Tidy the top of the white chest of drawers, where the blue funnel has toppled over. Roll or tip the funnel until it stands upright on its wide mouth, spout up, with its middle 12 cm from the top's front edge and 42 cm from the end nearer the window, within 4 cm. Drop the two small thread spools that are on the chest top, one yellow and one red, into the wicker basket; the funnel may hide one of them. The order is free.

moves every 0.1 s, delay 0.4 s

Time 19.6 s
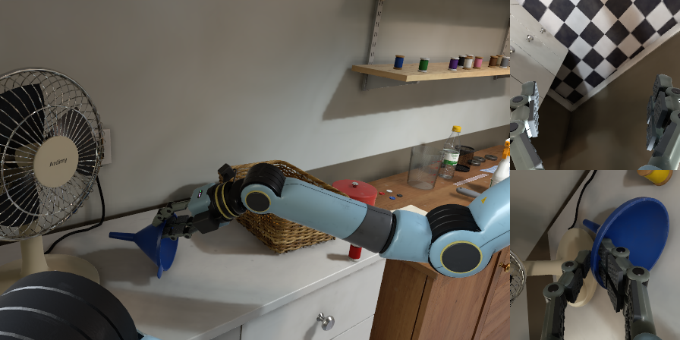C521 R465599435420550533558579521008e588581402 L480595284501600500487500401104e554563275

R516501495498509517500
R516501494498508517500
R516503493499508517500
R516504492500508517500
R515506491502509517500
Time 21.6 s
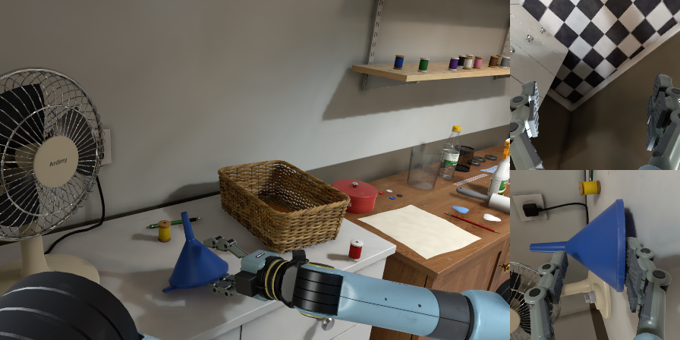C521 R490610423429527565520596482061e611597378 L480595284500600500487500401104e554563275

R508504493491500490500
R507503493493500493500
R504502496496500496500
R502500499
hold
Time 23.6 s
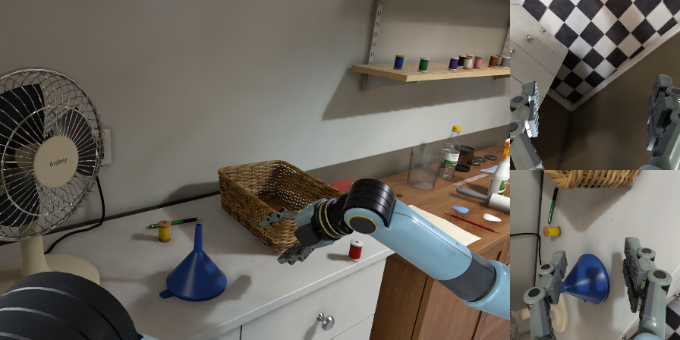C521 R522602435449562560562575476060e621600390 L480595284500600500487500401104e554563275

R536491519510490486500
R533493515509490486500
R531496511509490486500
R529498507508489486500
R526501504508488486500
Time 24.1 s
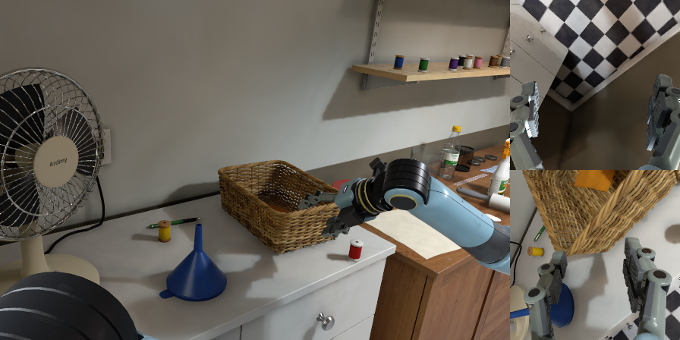C521 R542596449454561565579561499060e639597415 L480595284500600500487500401104e554563275

R524503501507488487500
R523505499507488487500
R522506497506488486500
R520507495506488486500
R519508493505488486500
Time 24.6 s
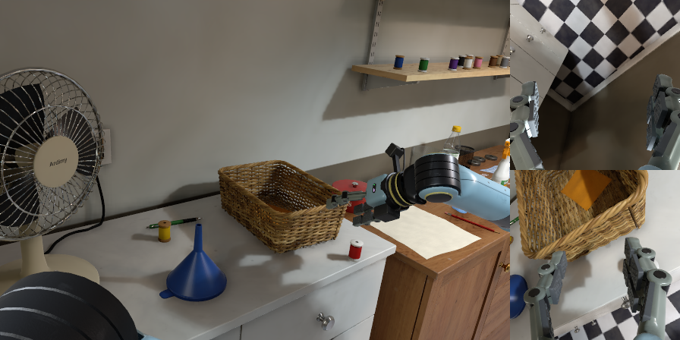C521 R557595454455561565589539525060e655584436 L480595284500600500487500401104e554563275

R518510492505488487500
R517509492504489488500
R514508493503491490500
R510506494503493492500
R506504497
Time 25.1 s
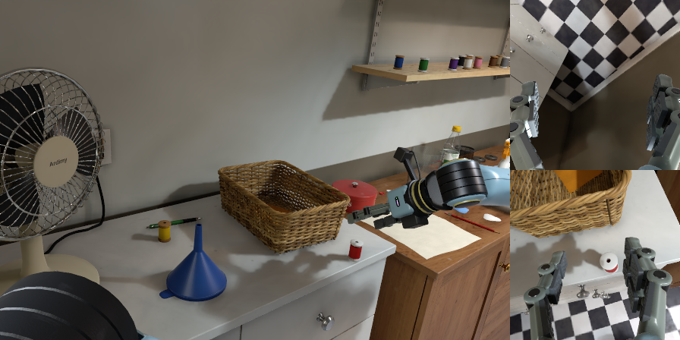C521 R567599452456564563587514547060e665571447 L480595284500600500487500401104e554563275

hold
hold
R500500500
R499501500
R497508503501500501500
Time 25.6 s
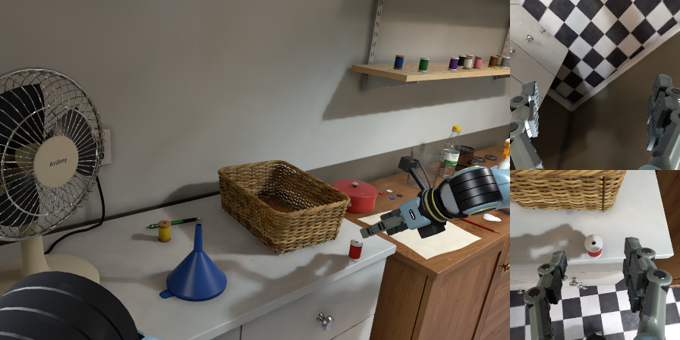C521 R573602449457567561581500558060e670567449 L480595284500600500487500401104e554563275

R494516508503499501500
R491522511503499502500
R490525513503499503500
R490525513503500502500
R491523512502500502500
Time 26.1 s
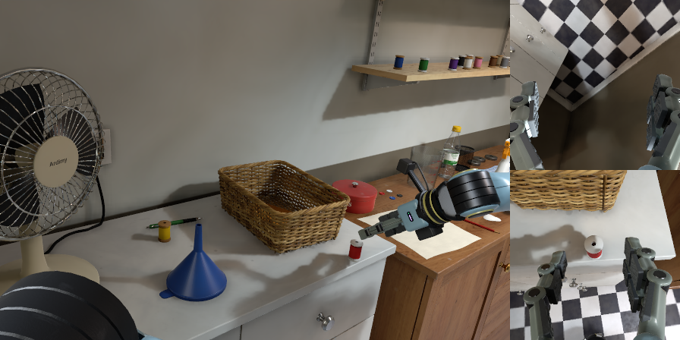C521 R572604450456566561581500558060e670569447 L480595284500600500487500401104e554563275

R493517509
R496511507
R498506503
R499502501
hold
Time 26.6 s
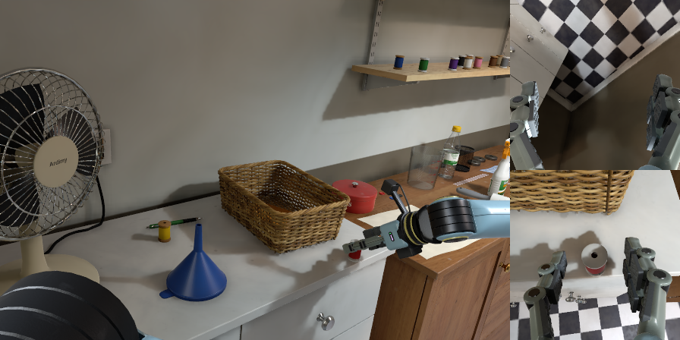C521 R567617457454562564581500559060e671579436 L480595284500600500487500401104e554563275

R501499500501500500460
R501499500500500500460
R500499500500500500460
R500500500500500500465
hold
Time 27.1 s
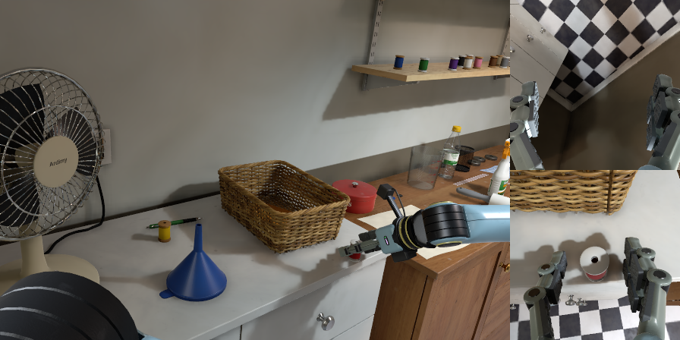C521 R565619458454561564581500559060e671580435 L480595284500600500487500401104e554563275

hold
R500498500
R499491501
R498482503
R496473505
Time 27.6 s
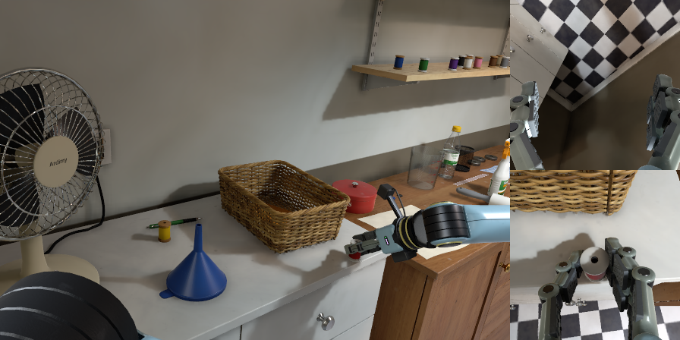C521 R566619458454561564581500559022e671580434 L480595284500600500487500401104e554563275

R494469507
R492467508
R491467509
R492471509
R494477507
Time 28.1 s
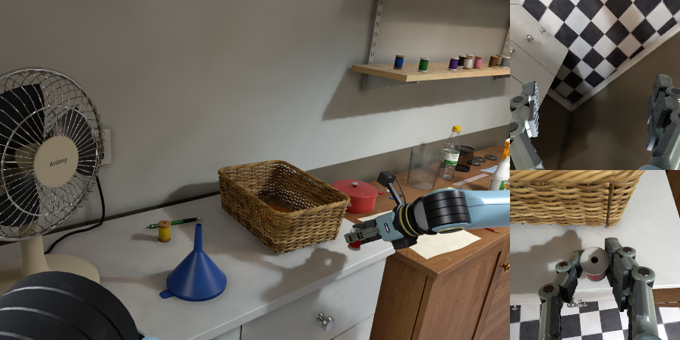C521 R564611459453561564581500559022e669576441 L480595284500600500487500401104e554563275

R497487505
hold
R500499500
hold
R499498500
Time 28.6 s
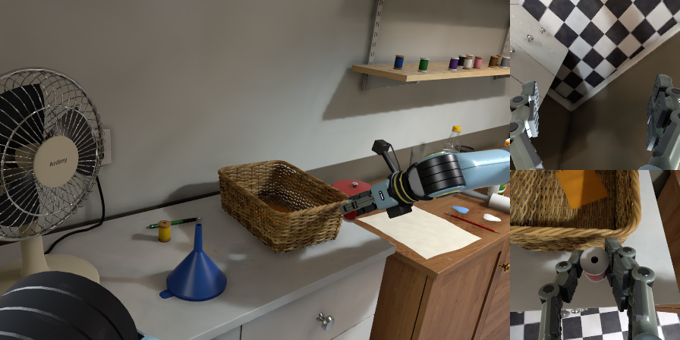C521 R561597463454561564581500559022e661559457 L480595284500600499487500401104e554563275

R494492505500499500500
R487483511501498500500
R479475519501497501500
R474471524501496501500
R470472530502495501500
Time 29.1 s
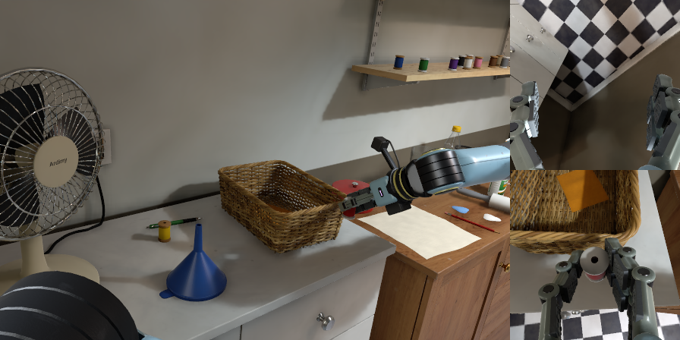C521 R560596464454561564581500559022e660557458 L480595284500600500487500401104e554563275

R467477534502495501500
R466488537503495502500
R466500538503495503500
R468514537503495503500
R471524535503495503500
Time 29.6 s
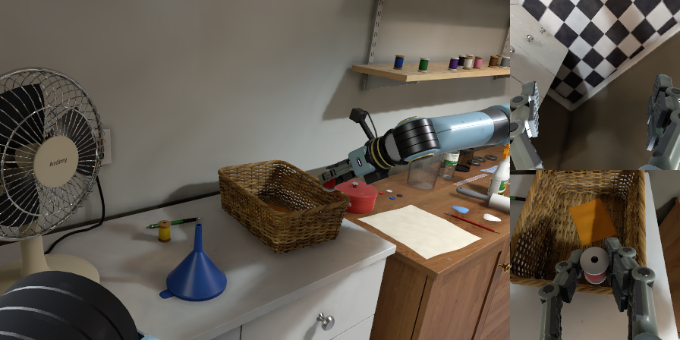C521 R547583475449560562577499564022e652543466 L480595284500600499487500401104e554563275

R475532530503496503500
R478537525502497502500
R482538520
R485537516
R488532511
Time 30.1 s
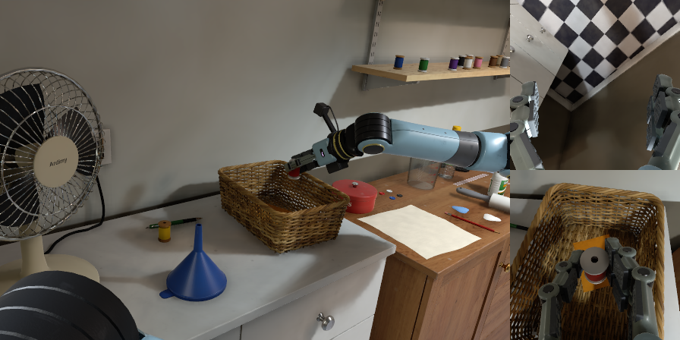C521 R530588494442556559571500570022e644561459 L480595284500600499487500401104e554563275

R491525507
R495514503
R499506500
R501501499
hold
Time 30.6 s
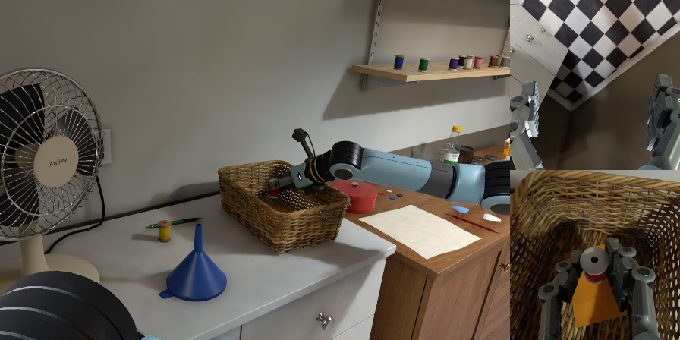C521 R521605503440554559570500572022e633575448 L480595284500600499487499401104e554563275

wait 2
R501500500500500501528
R501499500
R503496499
R504491496
R507484493501500500500
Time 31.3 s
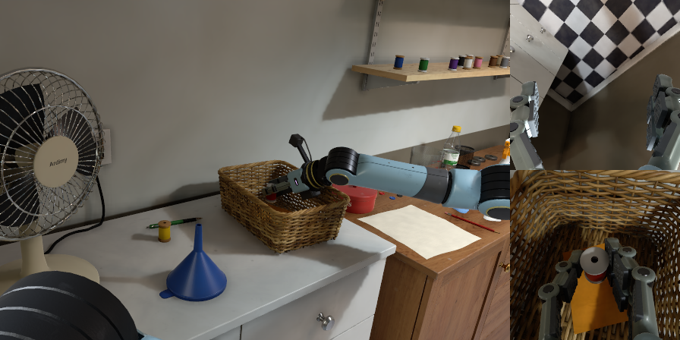C521 R520608504440554559570500571022e631576446 L480595284500600499487500401104e554563275

R510477491
R512473489
R512471488
R510474488
R509479490
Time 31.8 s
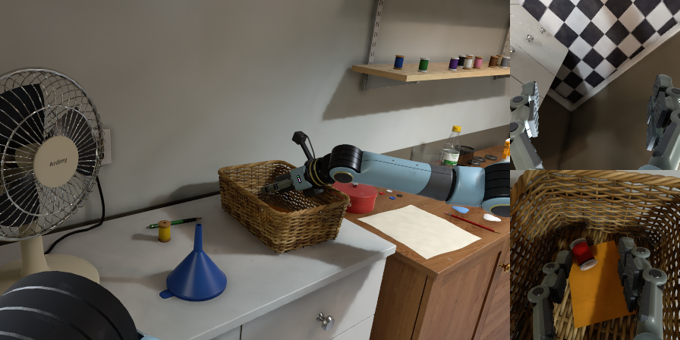C521 R522604502439553559570500571050e634575447 L480595284500600499487500401104e554563275

R505488495
R502495498
hold
hold
R500499500
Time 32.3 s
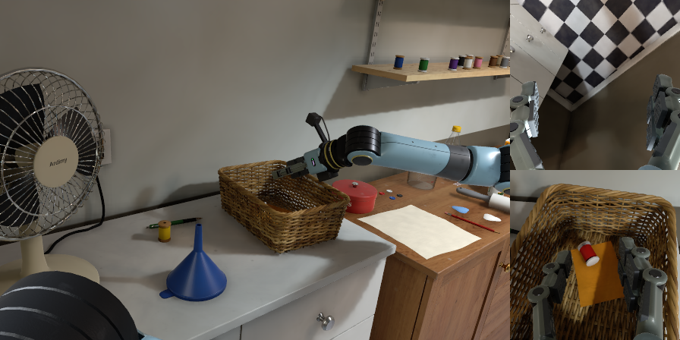C521 R528592497440553560570500571050e642566455 L480595284500600500487500401104e554563275

Re500501502 Le499503500
L500500500
hold
L499499500
R501499500
hold
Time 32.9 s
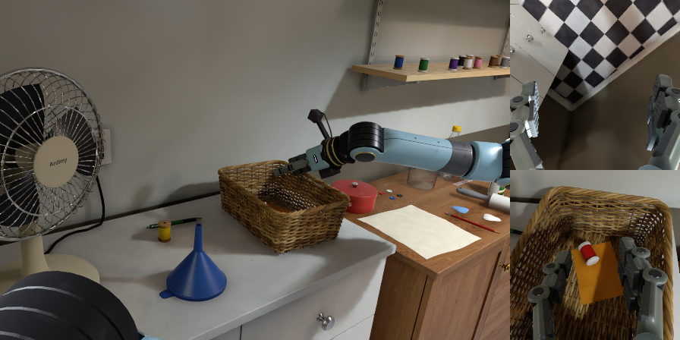C521 R528590496440553559570500571050e642565456 L480595284500600500487500401104e554564275

hold
R499499499500500500510
R492495494
R482490489500499500500
R472486482500497500500
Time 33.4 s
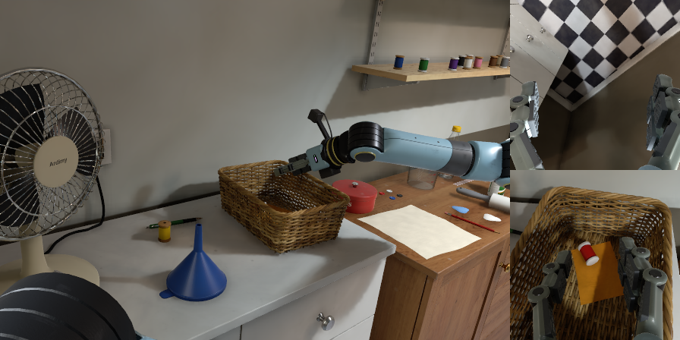C521 R528590497440553559570500571050e643565456 L479595284500600500487500401104e554564275

R465484478500496500500
R460485474500496500500
R457489472500497500500
R455496471500496501500
R455502471500496501500
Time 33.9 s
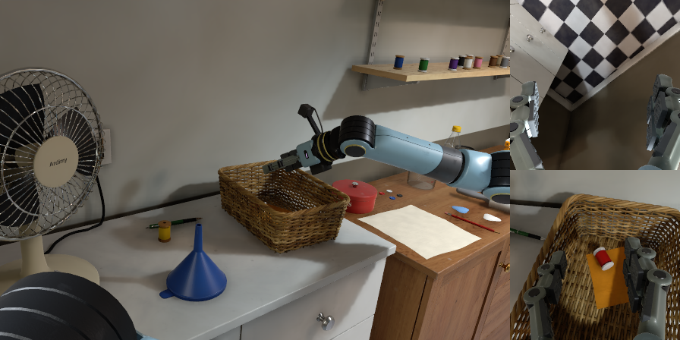C521 R520586491438553558568500573060e635571452 L479595284500600499487499401104e554564275

R456510472500496501500
R458516472500496500500
R460524473500496500500
R462528475501497501500
R465530477500497501500
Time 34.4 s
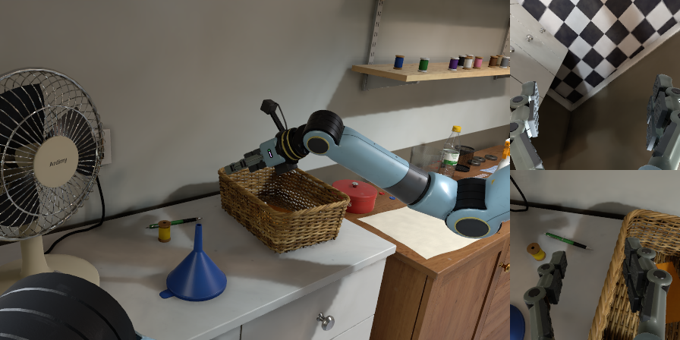C521 R498584476434554553563500578060e611581434 L479595284500600499487499401104e554564275

R469529480500497501500
R476526484500497500500
R483521487500498500500
R491512493
hold
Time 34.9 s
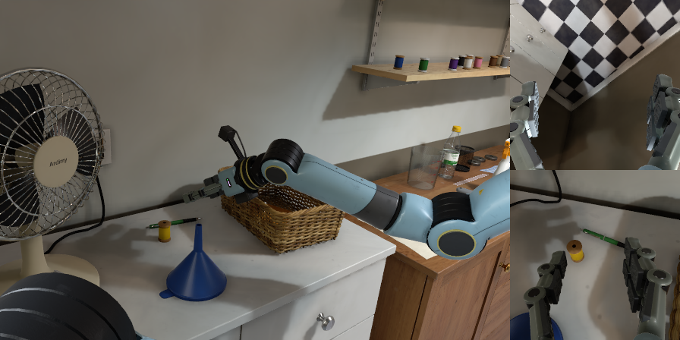C521 R478596463431553549558500582060e594582417 L479595284500600499487499401104e554564275

hold
hold
hold
hold
R501499501
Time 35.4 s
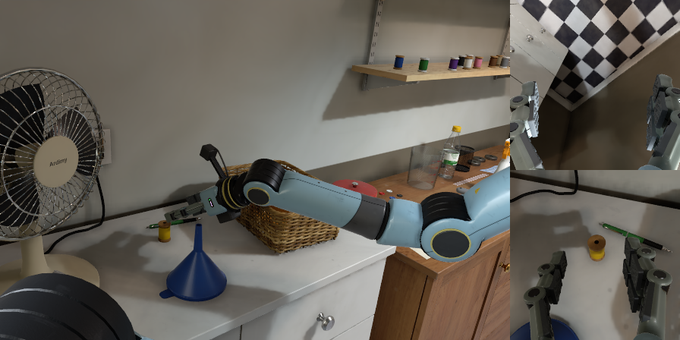C521 R471603458430553547556500583060e588580411 L479595284500600499487500401104e554564275

hold
R501500501
hold
hold
R501499500
Re500504501 Le499502500
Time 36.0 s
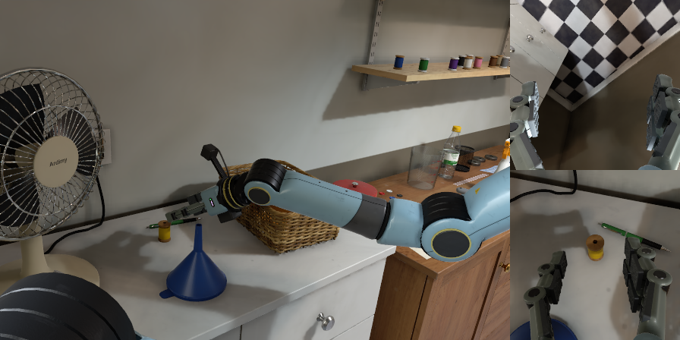C521 R471603458430553547556500583060e589580411 L479595284500600500487500401104e554564275

L500500500
hold
hold
hold
hold
L500500500
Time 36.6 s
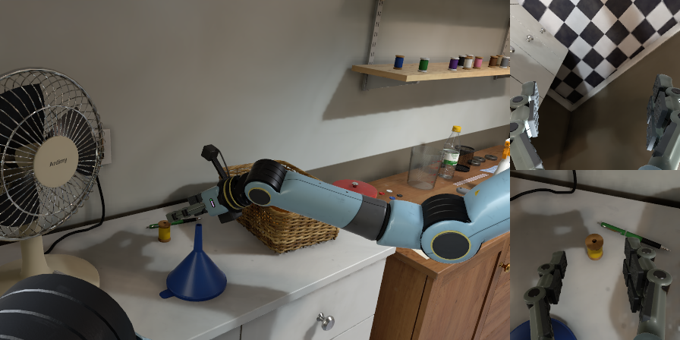C521 R471604458430553547556500583060e589581411 L479596284501600500487500401104e553565275

Re500503500 L499500500e499502500
hold
hold
hold
hold
hold
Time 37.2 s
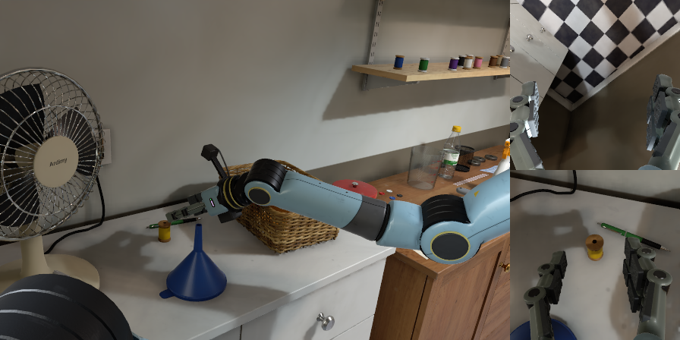C521 R471603458430553547556500583060e589581411 L479596284500600500487500401104e553564275

L500500500
hold
L499500500
hold
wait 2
Re500503501 Le500504500
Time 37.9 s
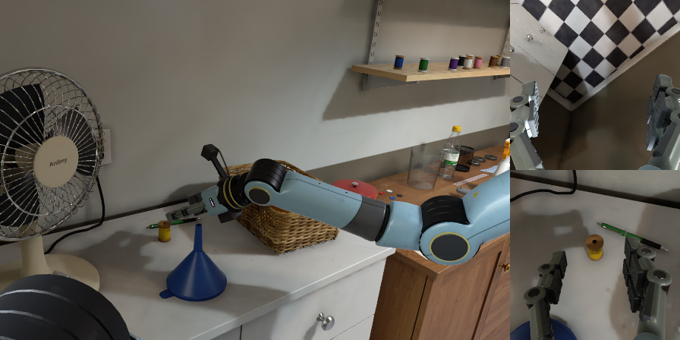C521 R471603458430553547556500583060e589582411 L479596284500600500487500401104e553564275

L500500500
hold
L500499500500500501500
hold
hold
hold
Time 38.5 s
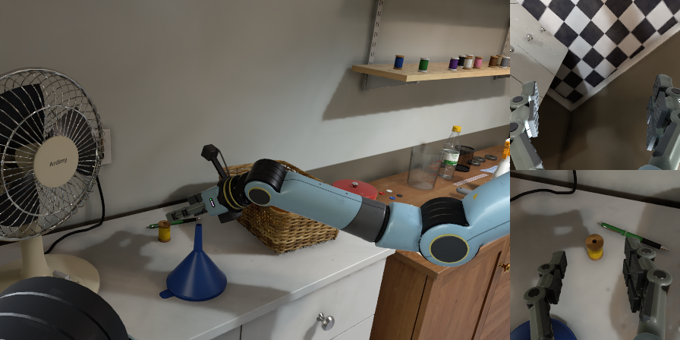C521 R471604458430553547556500583060e589583412 L478596284500600500487500401104e553565275

L500500500
R500499500e500503501 L500502500e499502500
R500498500e499507501 L500506500e499506500
Re499511502 L500511500e499512500
Re499514502 L500514500e499515500
Re498516503 L500517500e499518500
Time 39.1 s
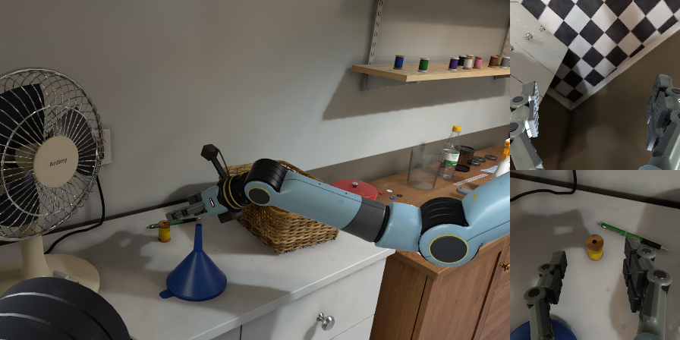C521 R471603458430553547556500583060e589583412 L478596284500600499487499401104e553565275

Re498516503 L500519500e499519500
Re497515502 L500519500e499518500
R500499500e497513502 L501516500500500499500e499516500
Re498510501 L501512500e499511500
L501506500
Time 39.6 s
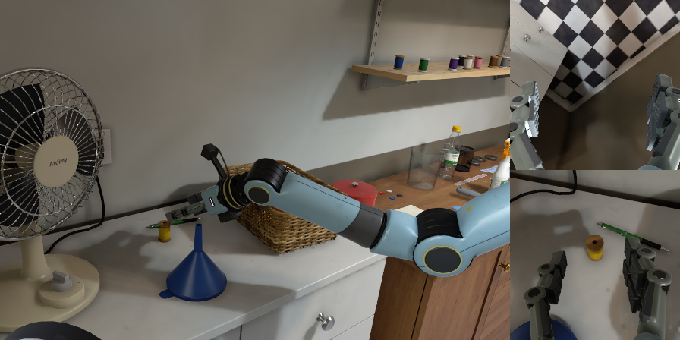C521 R471603458430553547556500583060e588588412 L478603284500600499487499401104e552572275

hold
hold
hold
hold
R495508503
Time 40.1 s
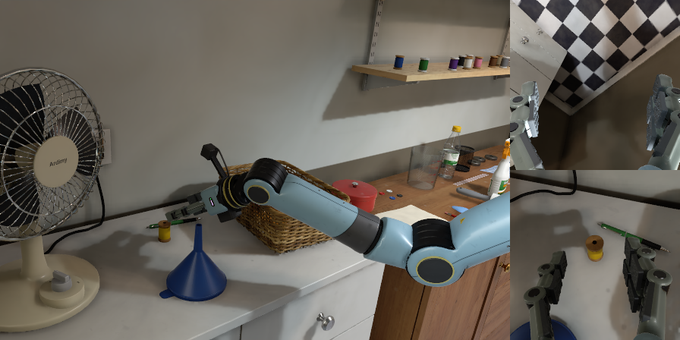C521 R471603458430553547556500583060e587594413 L478610284501600499487500401104e552579275

R489515507
R484521510
R483522512
R483523512
R485521511
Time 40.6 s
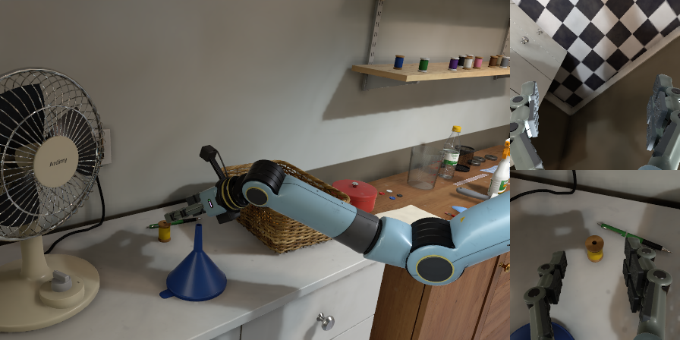C521 R470605459430553547556500583060e586593413 L478610284501600499487500401104e552578275

R489516508
R493510505
R497504502
hold
hold
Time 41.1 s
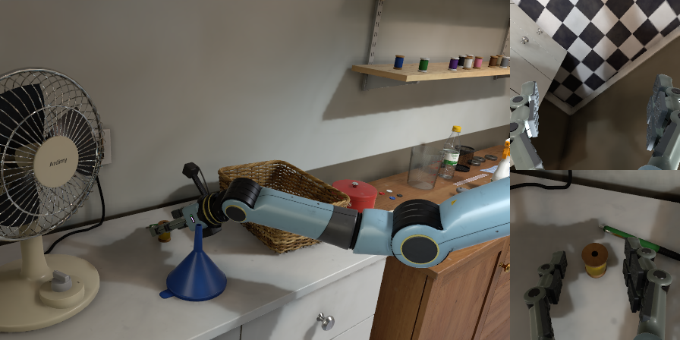C521 R461617465430553547556500583060e578585413 L478610284501600499487500401104e552579275

R500499500501500500460
R500500500501500500460
R500500500500500500460
R501499500500500500462
hold
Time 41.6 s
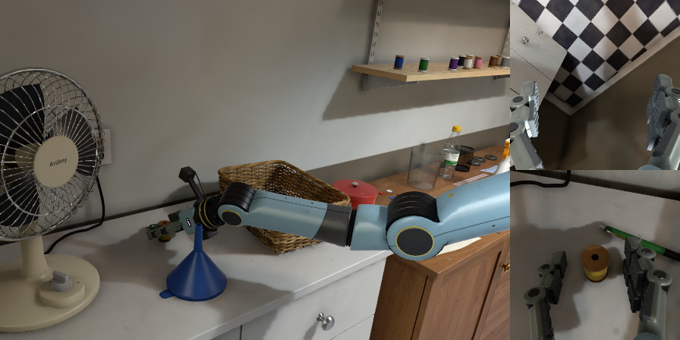C521 R460618466430553547556500583060e576582413 L478610284501600499487500401104e552579275

hold
hold
hold
R501498500
R502491501
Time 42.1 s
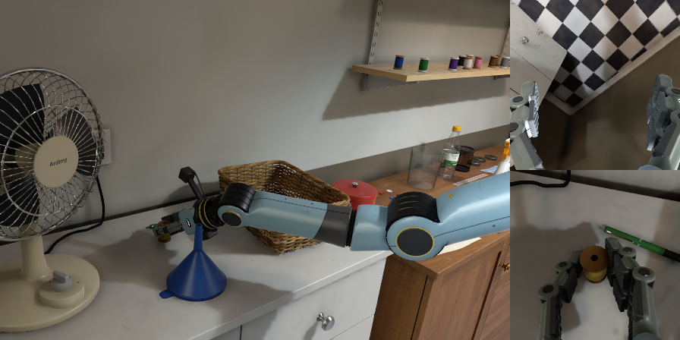C521 R460618466430553548556500583023e576582413 L478610284501600499487500401104e552578275

R503482502
R505473504
R507468506
R509466507
R510467507
R509472507
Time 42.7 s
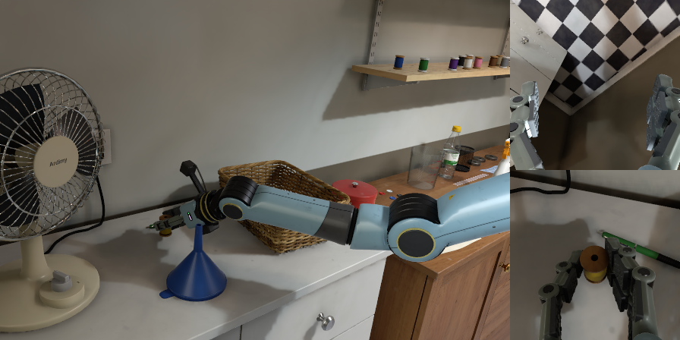C521 R460614466430553548556500583022e576582414 L478610284501600499487500401104e552578275

R507478506
R505487504
hold
hold
hold
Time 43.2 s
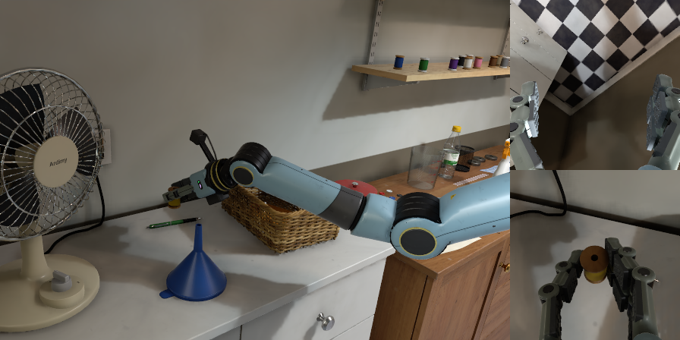C521 R465598470430553548556500583022e580584418 L478610284501600499487500401104e552578275

hold
R500499500
R500498499
hold
R500499499
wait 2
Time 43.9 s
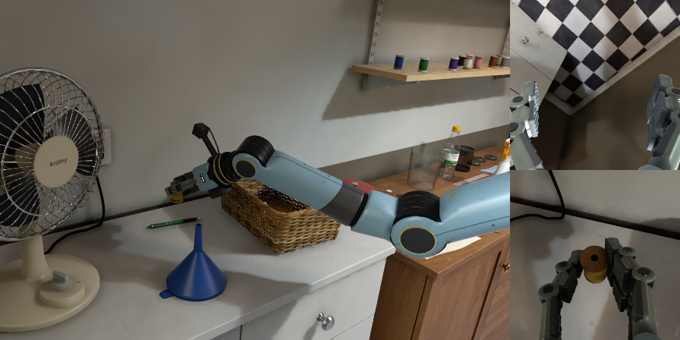C521 R466596471430553548556500583022e580584419 L478610284501600499487500401104e552578275

R510494505500501500500
R521488512
R533482519499502500500
R540480523499504500500
R545481526500504500500
R548484528500504500500
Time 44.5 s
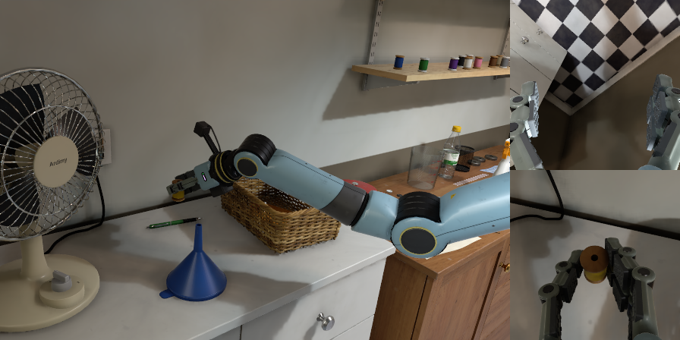C521 R468595472430553548557499582022e581584420 L478610284501600500487500401104e552578275

R550489529500504500500
R551494530500505500500
R551501529500505500500
R548507529500504500500
R539515527500503499500
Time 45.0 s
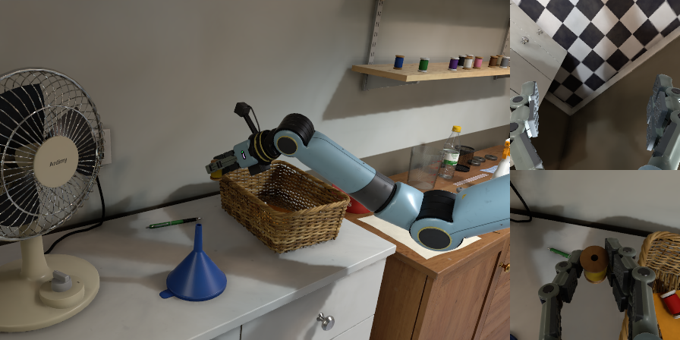C521 R489586484433553552561500579022e596588433 L478610284501600500487500401104e552578275

R527522525499503499500
R512528522
R500531519500502500500
R494528514
R492523509
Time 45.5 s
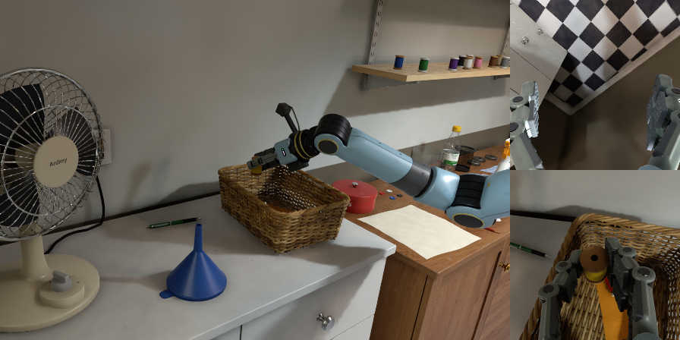C521 R511590499437553557567500574022e620584451 L478610284501600500487500401104e552578275

R495513504 L500499499
R498504501
hold
hold
R500499499500499500527 L500500500
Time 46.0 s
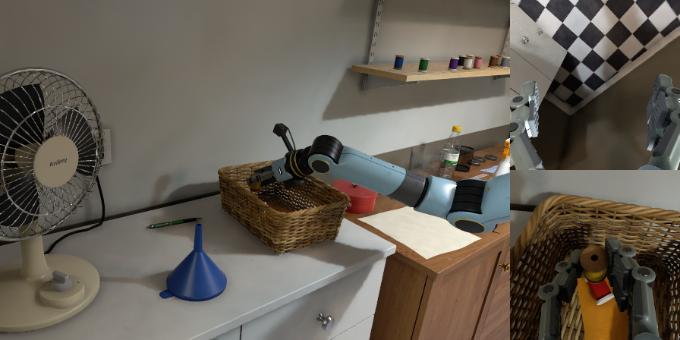C521 R510604507438553558568501573022e620586449 L478610284501600499487500401104e552579275

R501498499
R503493497
R506487495 L501499500
R510478491
R513470487
R516463482
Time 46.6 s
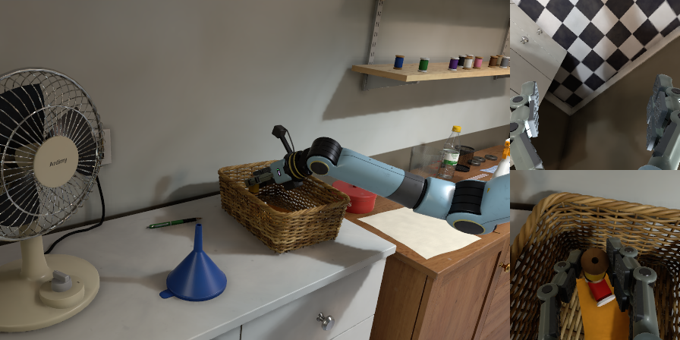C521 R510604507438553557568500573031e620587449 L478610284501600499487500401104e552578275

R518459479
R518459477500500500500
R517463478
R515470481
R512477485
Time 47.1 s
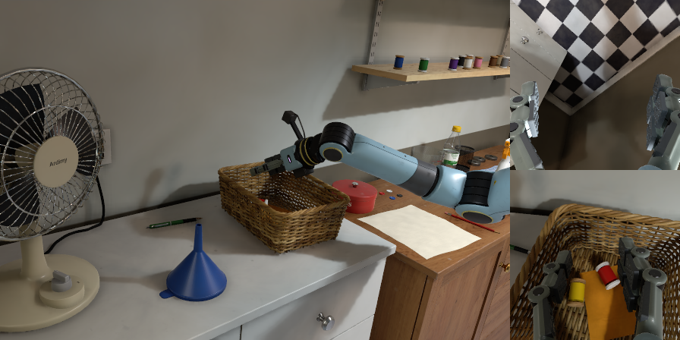C521 R515592502438553558568500573050e627582454 L478610284501600499487500401104e552578275

R507487491
hold
hold
hold
hold
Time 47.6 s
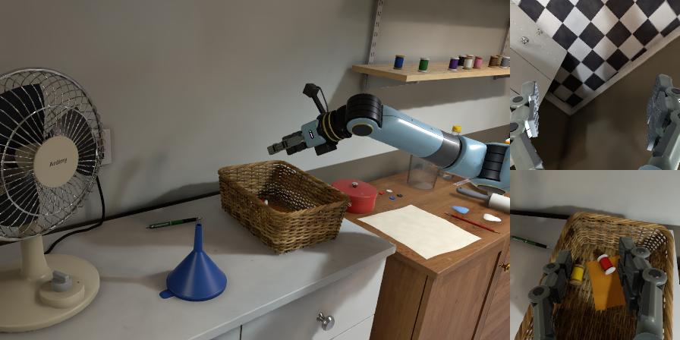C521 R524575492438553558568500573050e635569463 L478610284501600500487500401104e552578275

hold
hold
hold
hold
hold
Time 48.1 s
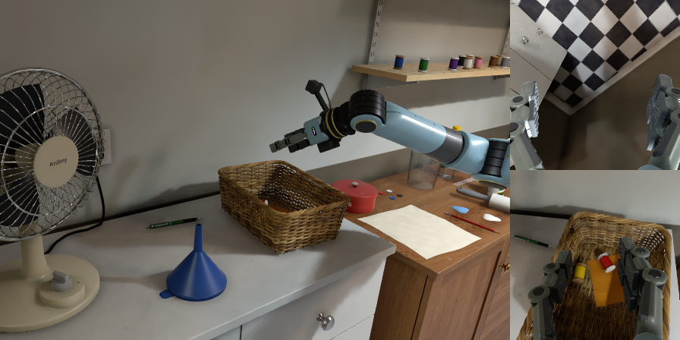C521 R524574491438553558568500573050e636567463 L478610284501600499487500401104e552578275

hold
hold
hold
hold
hold
